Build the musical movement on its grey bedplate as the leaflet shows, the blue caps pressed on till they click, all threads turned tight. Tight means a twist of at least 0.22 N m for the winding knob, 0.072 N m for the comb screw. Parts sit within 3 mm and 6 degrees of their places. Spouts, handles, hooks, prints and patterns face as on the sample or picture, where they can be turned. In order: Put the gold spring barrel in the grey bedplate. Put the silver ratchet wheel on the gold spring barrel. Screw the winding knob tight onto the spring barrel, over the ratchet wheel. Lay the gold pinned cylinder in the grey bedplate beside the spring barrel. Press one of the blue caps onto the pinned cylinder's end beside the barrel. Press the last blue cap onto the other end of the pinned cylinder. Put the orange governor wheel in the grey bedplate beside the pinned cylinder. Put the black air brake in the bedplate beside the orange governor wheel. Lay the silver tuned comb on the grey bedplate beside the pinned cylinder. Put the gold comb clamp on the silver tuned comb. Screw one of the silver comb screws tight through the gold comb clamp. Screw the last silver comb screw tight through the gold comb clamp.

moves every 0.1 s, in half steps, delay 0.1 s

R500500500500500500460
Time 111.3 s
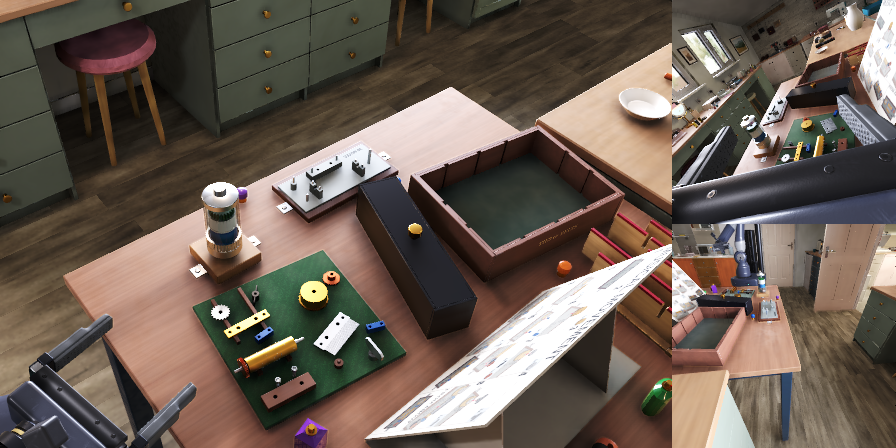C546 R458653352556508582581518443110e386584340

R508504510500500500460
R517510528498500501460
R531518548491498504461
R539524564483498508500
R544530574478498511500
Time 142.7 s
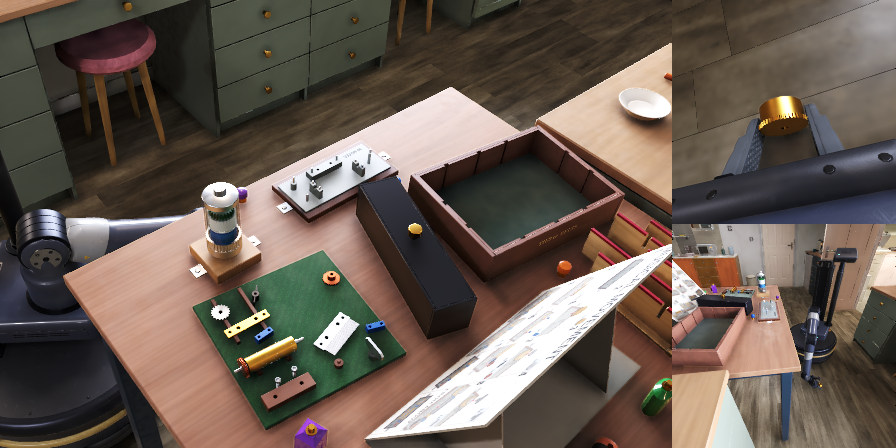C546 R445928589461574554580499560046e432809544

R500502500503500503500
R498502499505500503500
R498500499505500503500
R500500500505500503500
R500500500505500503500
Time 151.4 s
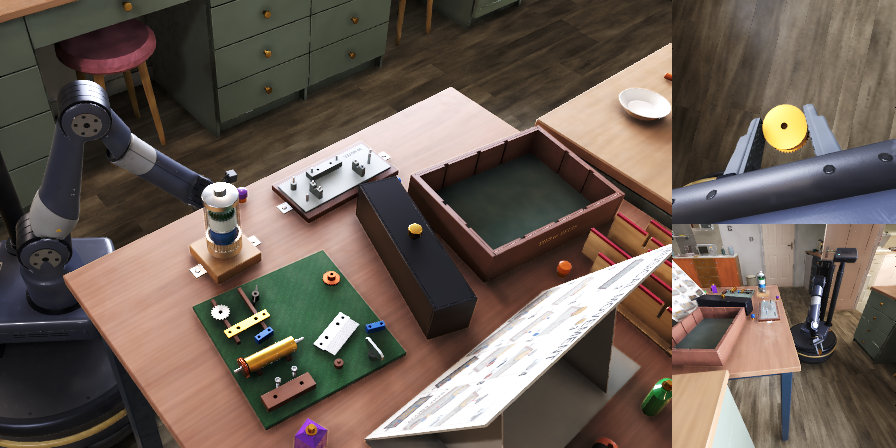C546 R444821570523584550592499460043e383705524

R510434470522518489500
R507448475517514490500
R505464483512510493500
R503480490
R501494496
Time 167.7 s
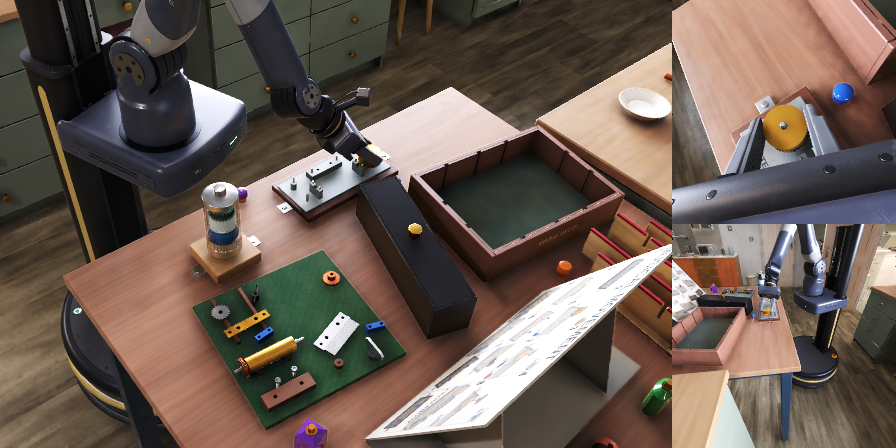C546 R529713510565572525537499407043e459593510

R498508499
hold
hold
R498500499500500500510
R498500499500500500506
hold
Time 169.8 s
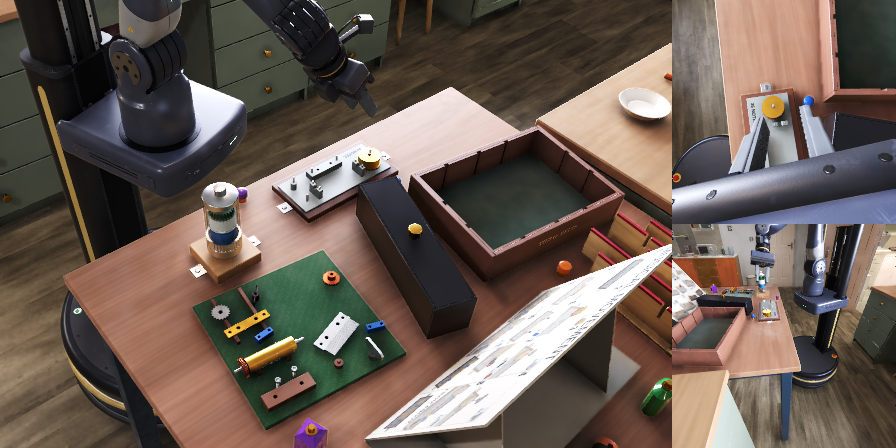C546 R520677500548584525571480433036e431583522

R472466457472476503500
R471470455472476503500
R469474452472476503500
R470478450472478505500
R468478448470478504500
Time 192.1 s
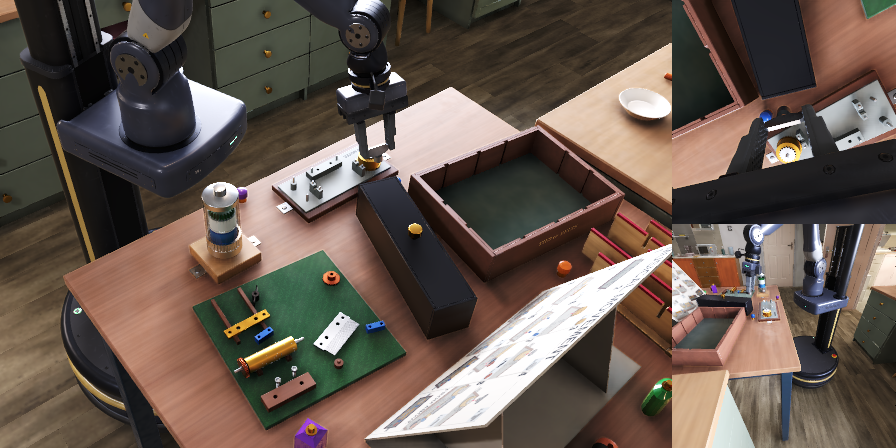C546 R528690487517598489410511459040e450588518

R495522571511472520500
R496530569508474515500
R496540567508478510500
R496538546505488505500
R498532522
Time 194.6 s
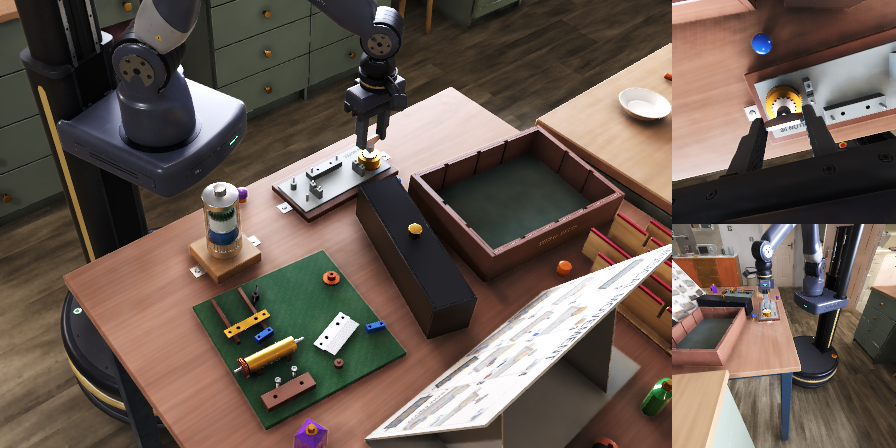C546 R527705510502600499423501436040e461593521

R499508498
hold
hold
R496502499500544500500
R496502499500590500500
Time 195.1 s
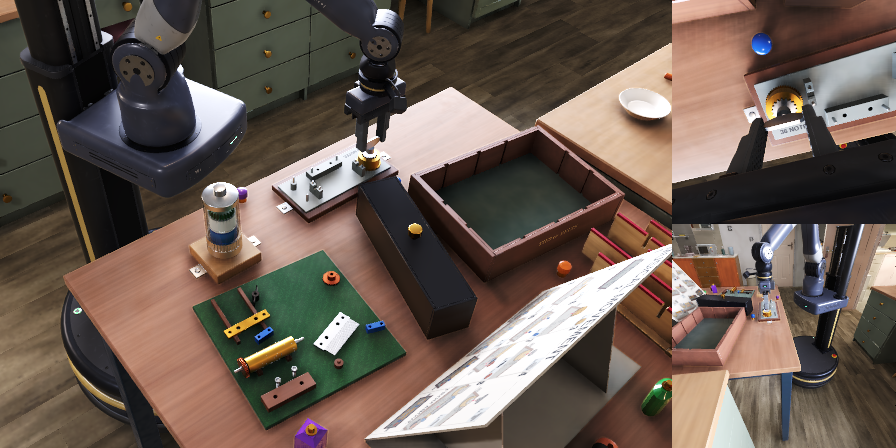C546 R527706510502600499420501439040e462593521

R496502499501608498500
R496502499501608498500
R496502499501610498500
R496502499501610498500
R496502499501608496500
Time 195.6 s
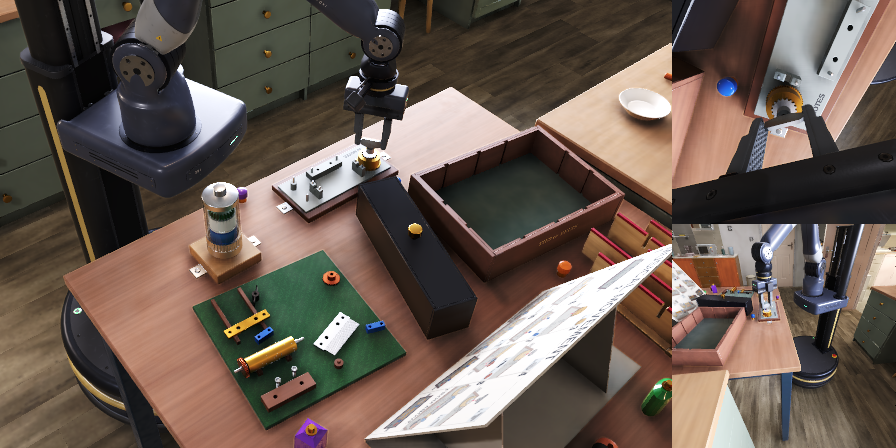C546 R527706510501600499406501534040e462593521

R496502499501608496500
R496502499499610496500
R496502499499612496500
R496502499499610498500
R496500499499608498500
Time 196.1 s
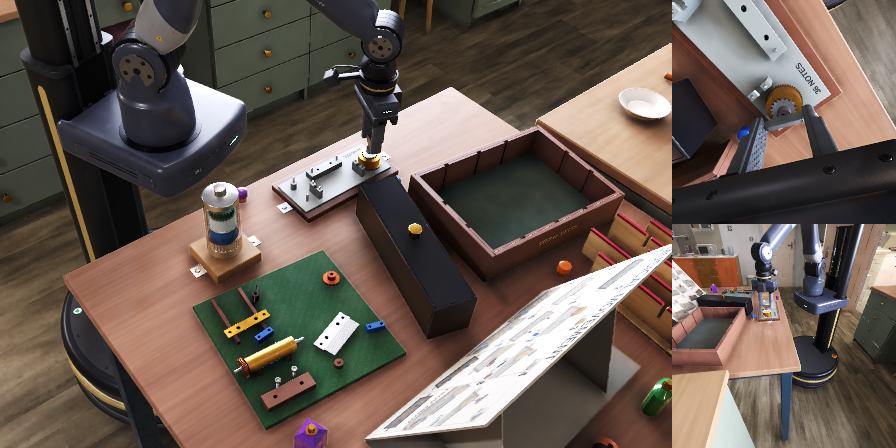C546 R527706510501600500480501598040e462593521

R496500499499608498500
R496500499499610498500
R496500499499610498500
R496500499499610498500
R496500499499610498500
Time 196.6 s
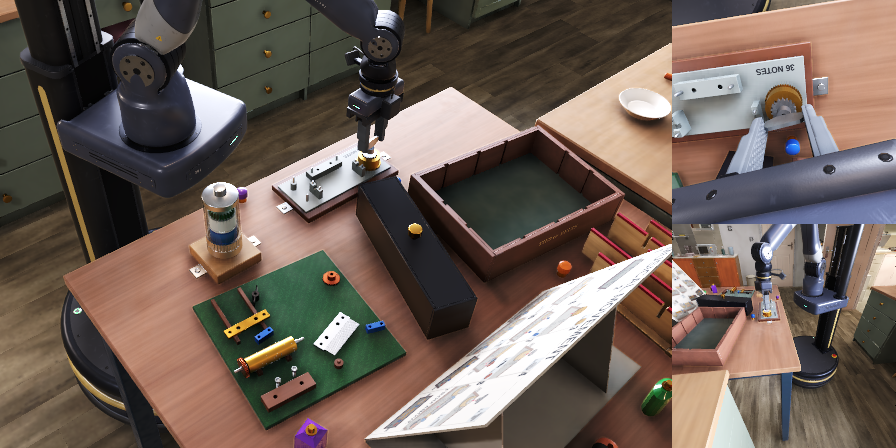C546 R527706510502600499573499568040e462593521

R496500499499608498500
R496500499501608498500
R496500499501610498500
R496500499499608498500
R498500499499610498500
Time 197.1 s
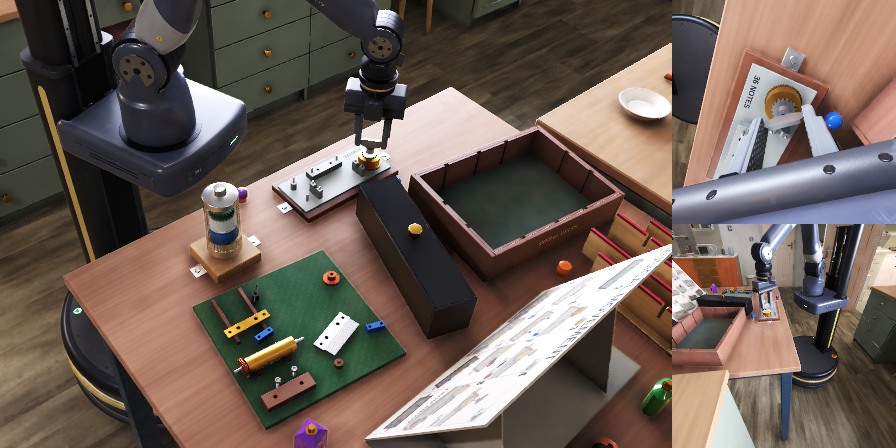C546 R527706510501600499596499474040e462593521

R498500499499610498500
R498500499499610498500
R498500499499610496500
R498500499499602496500
R498500499499570498500
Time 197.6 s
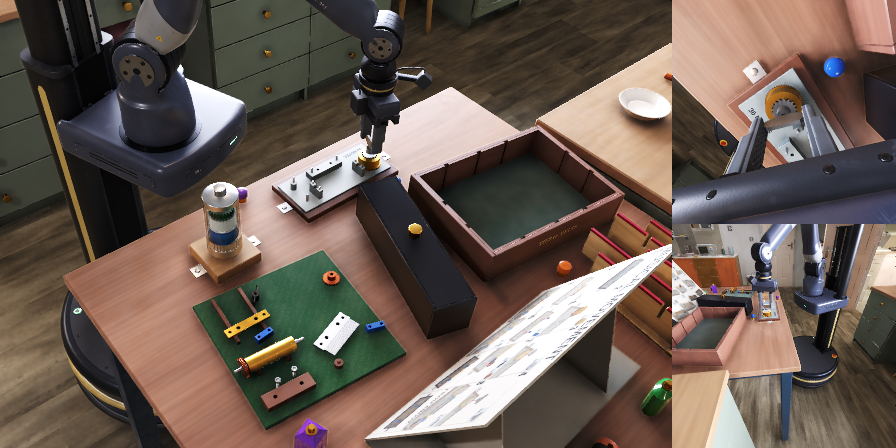C546 R527706510501600500528499404040e463593521

R498500499499534498510
R498500499499512498509
hold
hold
R499498498500496500500
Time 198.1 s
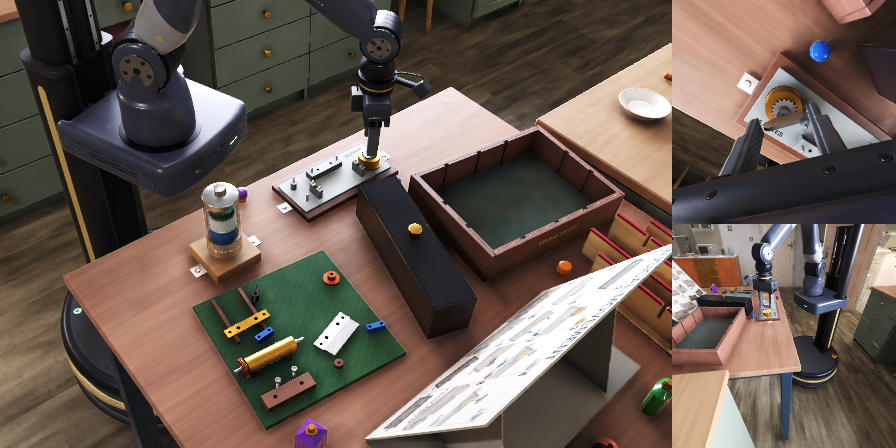C546 R527706510502600499504499400049e462593521

R499498498500486500500
R498498499502472501500
R498498499502442501500
R498498499500412500500
R498500499500400500500
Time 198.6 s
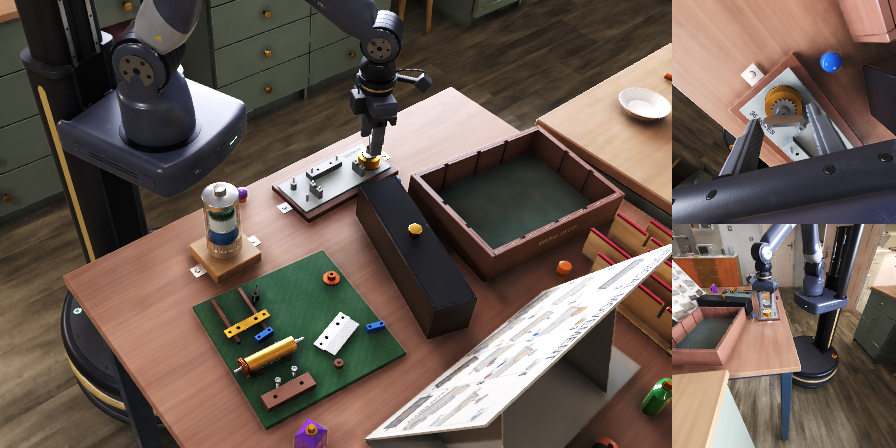C546 R527706510501600500528500404049e462593521

R498500499500400500500
R499500498500398500500
R498498499500398500500
R498498499500398500500
R498498499500400500500
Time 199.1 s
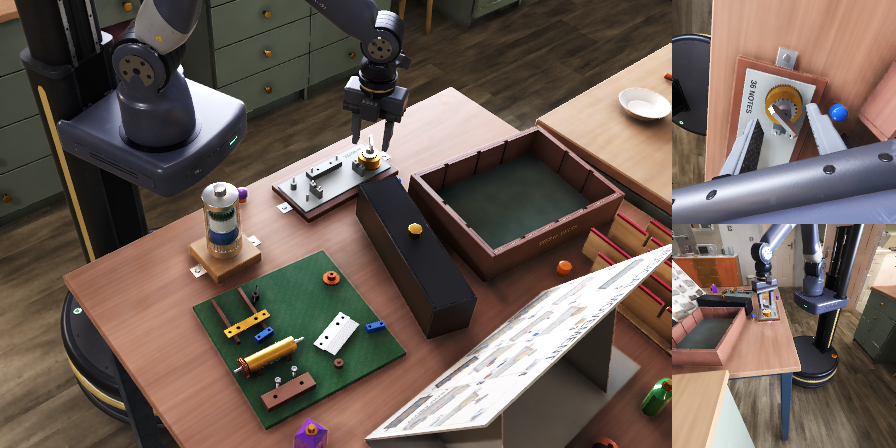C546 R527706510501600500597499477049e462593521

R498500499500400500500
R498500499500398500500
R498500499500398500500
R498498499500400500500
R498498499500400500500
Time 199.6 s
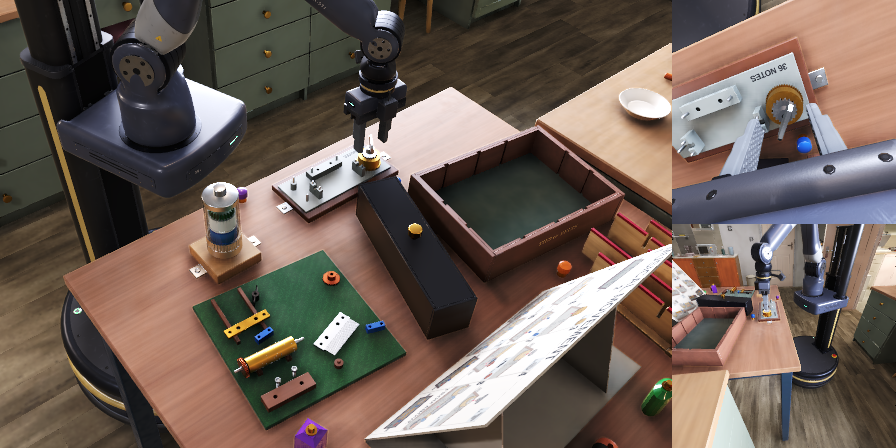C546 R527706510501600500575499566049e463593521

R498498499500398500500
R498500499500398500500
R498500499500398500500
R498498499500398500500
R498498499500400500500
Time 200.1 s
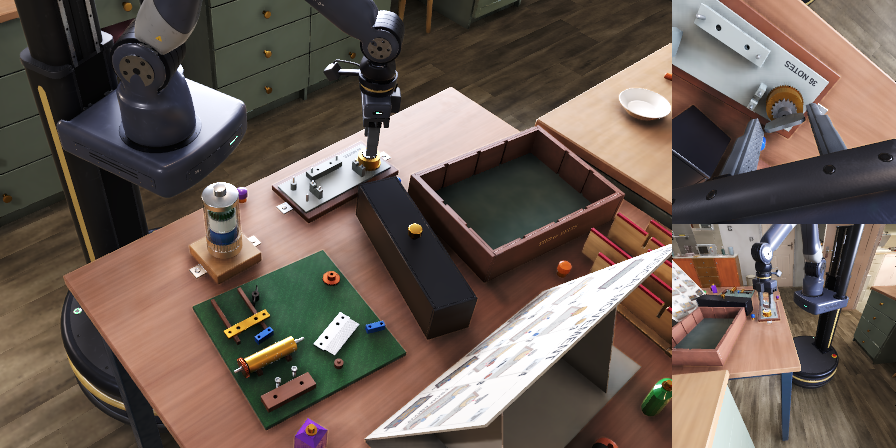C546 R527706510501600500489501599049e462593521

R498498499500398500500
R498500499500398500500
R500500500500398500500
R498498499500400500500
R498498499500398500500
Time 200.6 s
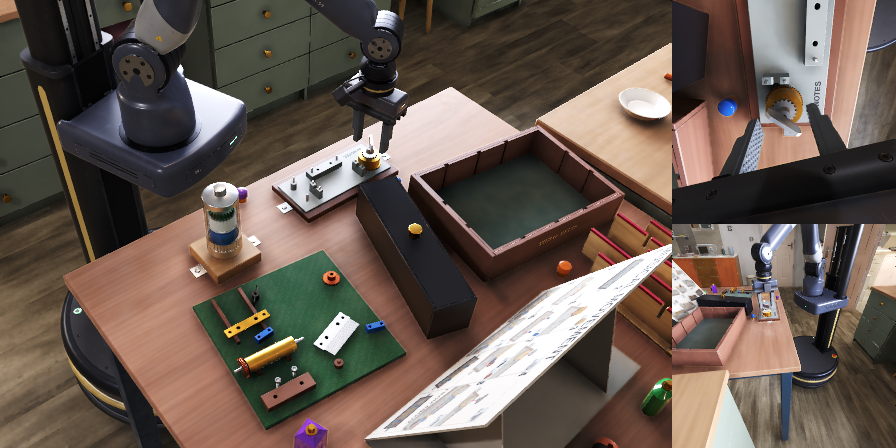C546 R527706510501600500413501549049e462593521

R499498498500404500500
R499500498500440500500
R498500499500478500500
hold
hold
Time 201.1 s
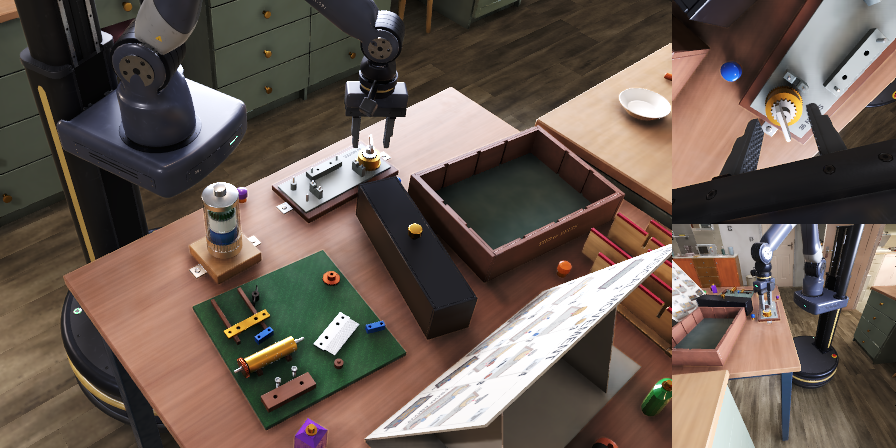C546 R527706509501600500400501495049e463593521

R498498499500502500460
R498498499500500500460
R498498499500500500460
R498498499500500500463
hold
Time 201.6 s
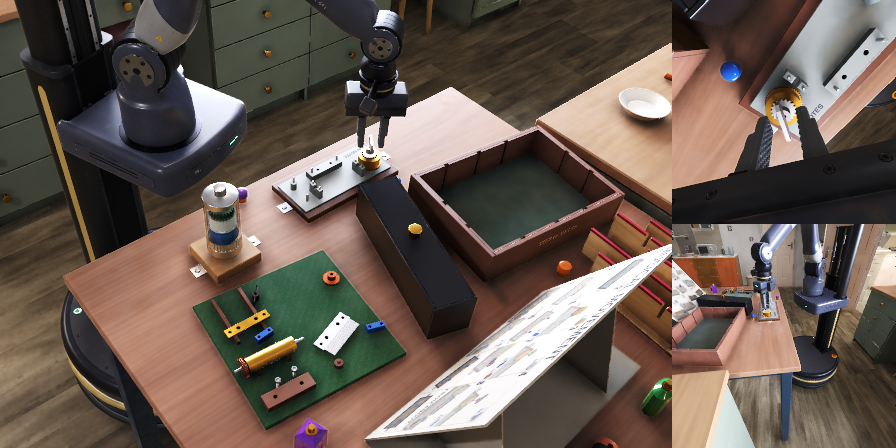C546 R527706510501600500400501495024e463593521

hold
hold
hold
R496500499501508498500
R496500499500544500500
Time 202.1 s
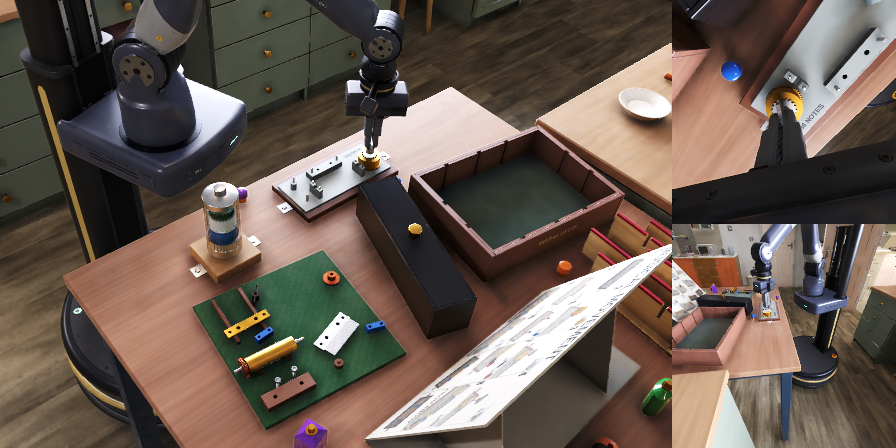C546 R527706510501600500400501496003e463593521

R496500499500582500500
R496500499500598500500
R498500499500602500500
R498500499500604500500
R498500499500602500500
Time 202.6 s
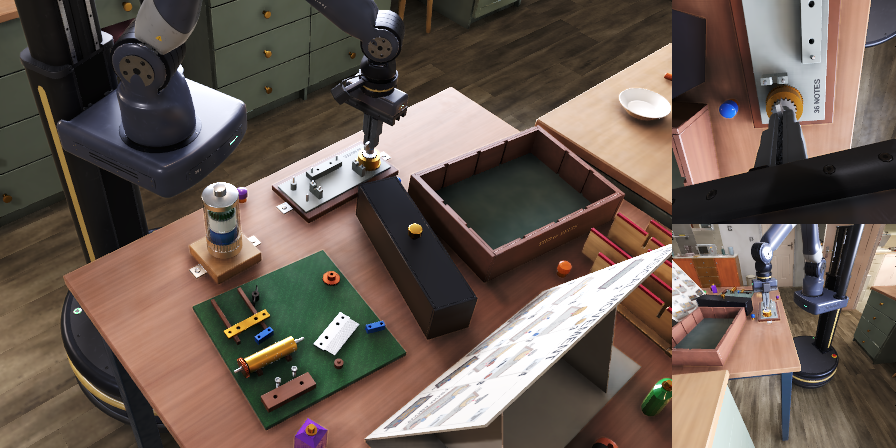C546 R527706510501600499428501569003e462593521

R498500499500602500500
R498500499500602500500
R498500499500602500500
R499500498500604500500
R499500498501604498500
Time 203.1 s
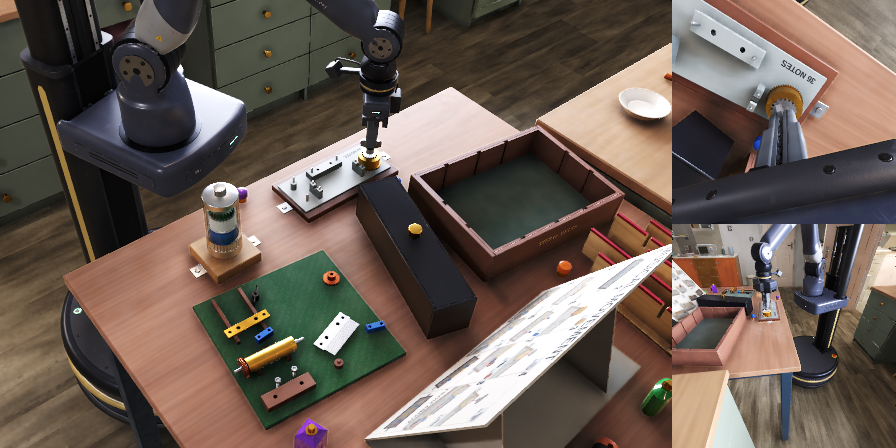C546 R527706510501600500515500599003e463593521

R499500498501602498500
R499500498500602500500
R499500498500604500500
R499500498500604500500
R497500497500602500500
